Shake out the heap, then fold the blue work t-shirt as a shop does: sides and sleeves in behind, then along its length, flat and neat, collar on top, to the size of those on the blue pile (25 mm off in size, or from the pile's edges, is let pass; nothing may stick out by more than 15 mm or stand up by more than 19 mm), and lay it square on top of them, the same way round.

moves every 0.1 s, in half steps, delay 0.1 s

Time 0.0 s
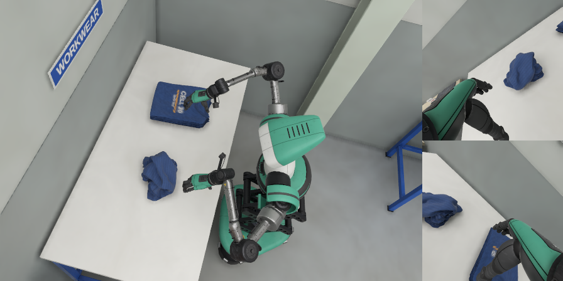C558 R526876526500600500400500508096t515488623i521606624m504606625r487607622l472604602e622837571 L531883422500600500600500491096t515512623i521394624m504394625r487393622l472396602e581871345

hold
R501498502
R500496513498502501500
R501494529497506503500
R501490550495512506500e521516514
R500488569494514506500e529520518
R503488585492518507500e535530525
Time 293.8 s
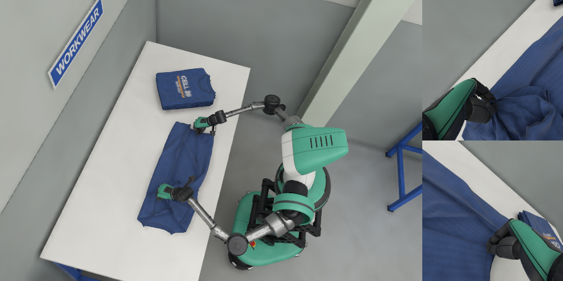C558 R535942532500600500403500523000t515543626i522551626m504549626r488547622l473549609e636899563 L492934431493600504588509452000t517454621i518440626m505447624r487449622l472447609e580904361

hold
hold
hold
Rt502505498i500498499m501499499
Rt502504499i500499499m501500499
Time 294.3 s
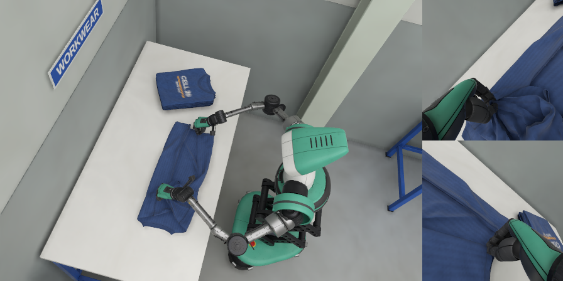C558 R535942532500600500403500523000t514541625i521551626m503550626r488551622l473553609e636899563 L492934431493600504588509452000t517454621i518440626m505447624r487449622l472447609e580904361

hold
Rt501504499
Rm500499500
Ri501501500
hold
R497498499t501501499i501507502m500503500r500503500l499503501
R492498496t501491500i501513502m499510501r500507500l499510501
R489500493t501481500i502521501m499522502r500519501l500519500
R489500493t501481500i500520500m500515500r500516500l501517499
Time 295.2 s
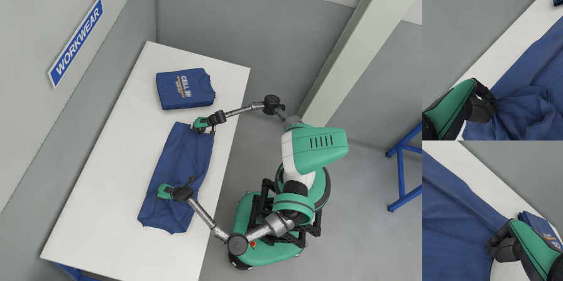C558 R534942531500600500403500523000t514540625i522553626m504554625r488554622l472557610e635899563 L492934431493600504588509452000t517454621i518440626m505447624r487449622l472447609e580904361

R492500496m500511499r500509499
Ri499506498r500506499l500505500
R500498500t500499500i499501499
hold
R500504500m500501500
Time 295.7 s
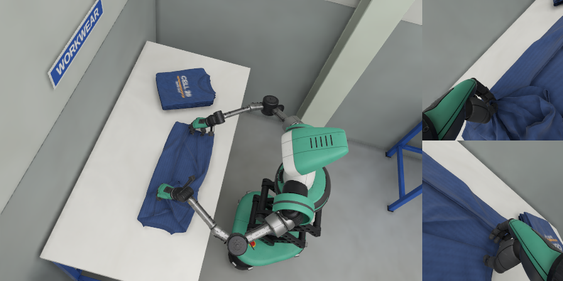C558 R533942530500600500403500523036t515521625i521572626m504572625r487572621l472574610e634899562 L492934431493600504588509452000t517454621i518440626m505447624r487449622l472447609e580904361

R500512500
R500518500
R500518500
R502518499
R502518499
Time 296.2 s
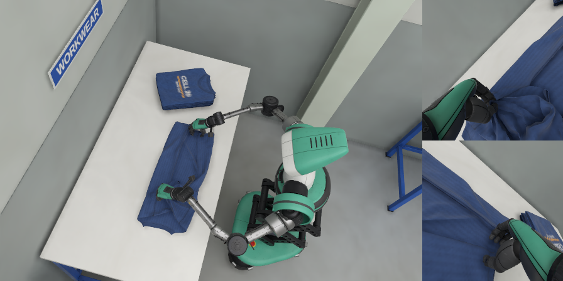C558 R532945530500600500403500523036t515521625i521572626m504572626r487573621l472575610e634900562 L492934431493600504588508452000t517454621i518440626m505447624r487449622l472447609e580904361

R500514500
R500506500
hold
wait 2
R502500499t500503500i500498500m500497500r500498500l500498500
R504500499t501508498i500496499m500498499r500494500l500494500
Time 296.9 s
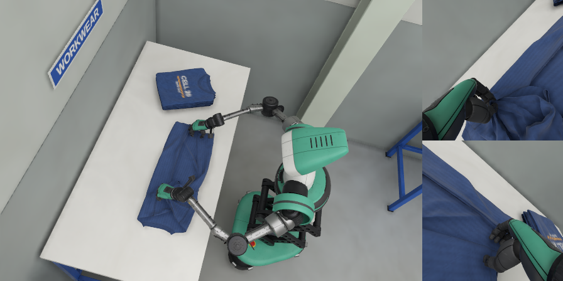C558 R533947530500600500403500523036t515521625i521572626m504572626r487573621l472575610e634901561 L492934431493600504588509452000t517454621i518440626m505447624r487449622l472447609e580904361

R506500498t502519495i500490498m500495498r500494500l500494500
R508500500t503528491i500485496m501493498r500495500l500495500
R508500500t502526491i499487496m501493498
R506498498i499490497m500493498r500497500l501497500
R506498498i500493498m500494499r500496500l501496500
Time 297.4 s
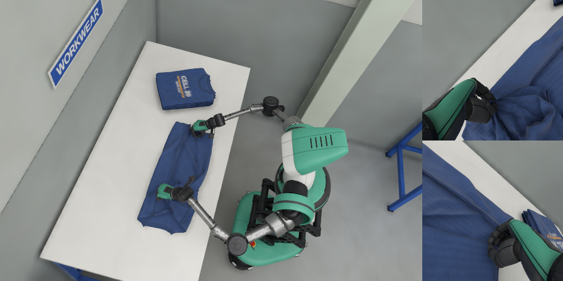C558 R534948530500600500403500523000t517547617i521558622m504565623r487566621l472568610e635901562 L492934431493600504588508452000t517454621i518440626m505447624r487449622l472447609e580904361

R506498498t501507498i500492498r500495500l500495500
R508500500t501508497i500491497m500496500r500496500l500496500
R508500498t502509497i499490498m500496500r500496500l500496500
R508500498t502509496i499489497m500496500r500496500l500497500
R506500498t502510496i499488496m500496499l500497500
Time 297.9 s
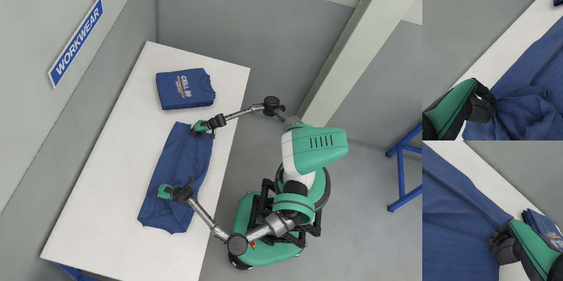C558 R536947530500600500403500523000t516551617i521558623m504558623r487560622l472562610e636901563 L492934431493600504588509452000t517454621i518440626m505447624r487449622l472447609e580904361

R506498498t503511495i500487495m500496499r500496500l500497500
R506498498t503511495i500486495m500496499l500497500
hold
Rt503512494i498486495m500496499r500498500l500498499
Rl500498500
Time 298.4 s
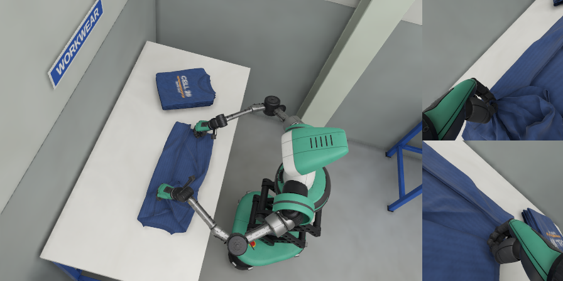C558 R537947529500600500403500523000t516552618i522557624m504555623r487555622l472557610e637901563 L492934431493600504588509452000t517454621i518440626m505447624r487449622l472447609e580904361

Ri498485495m500496499r500498500l500498500
Rt503513494i499485494
Rt503514493i499484493m501495498
Rr500499500l500499500
Rr500499500
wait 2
R502500506
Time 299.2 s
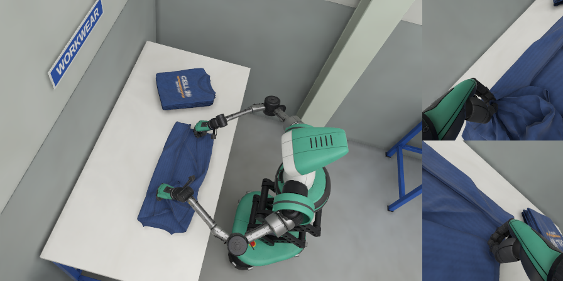C558 R537947529500600500403500523000t515552619i520557625m504554623r487552622l472554609e637901563 L492934431493600504588509452000t517454621i518440626m505447624r487449622l472447609e580904361

R502500512
R501500516
R500498515
R502498512
R502500512
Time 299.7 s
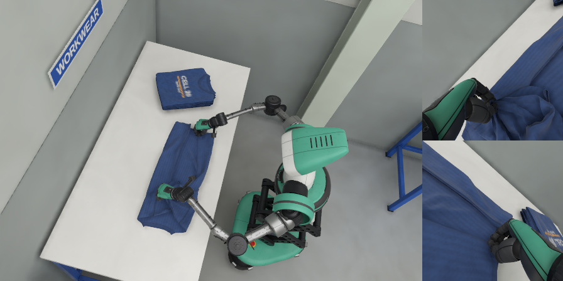C558 R537947532500600500403500523000t515552619i520557625m504554623r487552622l472554609e638901564 L492934431493600504588509452000t517454621i518440626m505447624r487449622l472447609e580904361

R500500515
R500500515
R501498510
hold
hold
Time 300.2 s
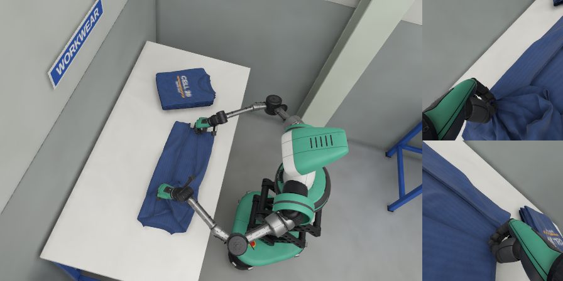C558 R537947535500600500403500523000t515552619i520557625m504554623r487552622l472554609e639901564 L492934431493600504588509452000t517454621i518440626m505447624r487449622l472447609e580904361

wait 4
R501500502 L494504502
R500500506 L488508502
R500500508 L486512502
R500498508 L486512502
R500498506 L487512504
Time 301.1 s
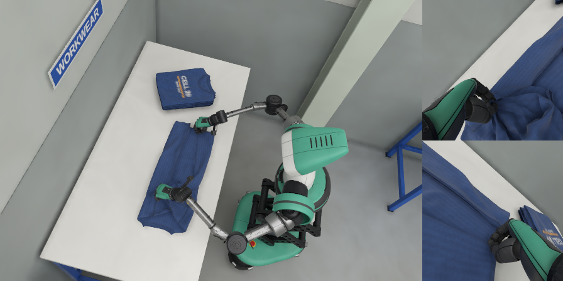C558 R537947536500600500403500523000t515552619i520557625m504554623r487552622l472554609e640900564 L490936431493600504588508452000t517454621i518440626m505447624r487449622l472447609e579905362

R500498506 L485510505
R500500506 L484510503
R500500506 L486510502
R500500506 L486510502
R500498506 L486510502
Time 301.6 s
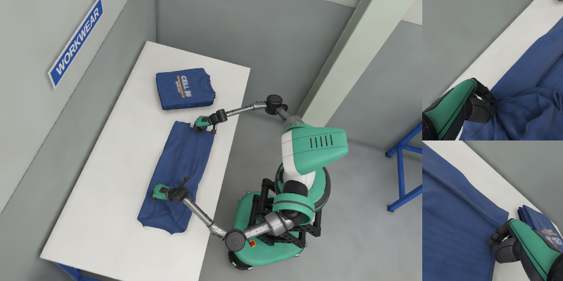C558 R537947538500600500403500523000t515552619i520557625m504554623r487552622l472554609e640900565 L487939432493600504588508452000t517454621i518440626m505447624r487449622l472447609e578905366

L490506503
hold
hold
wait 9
R501500502 L499504496
R501500504 L496508495
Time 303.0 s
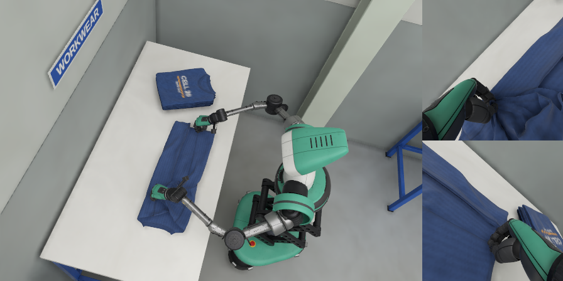C558 R537947538500600500403500523000t515552619i520557625m504554623r487552622l472554609e640900565 L485940432492600504588509452000t517454621i518440626m505447624r487449622l472447609e578906367

R500500506 L495512491
R500500506 L496510493i502520492
L496506495t501489494i502515494m500500499r500495500l499496500
Lt498508501i502500498m499490501r500486501l498488501
Lt497521503i500491499m499485501r500483500l500486500
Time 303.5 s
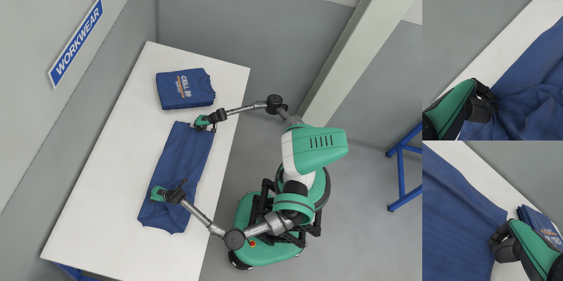C558 R537947539500600500403500523000t515552619i520557625m504554623r487552622l472554609e641900565 L484942431493600504588509453000t518454621i521440626m505446624r487447622l472445609e578906367

Lt497524503i500489499m500484501r501489499l501485500
Lr500492499l502492499
Lt499507500i500496500l501494499
Lt500501500m500499500
R500496500 Ll500498500
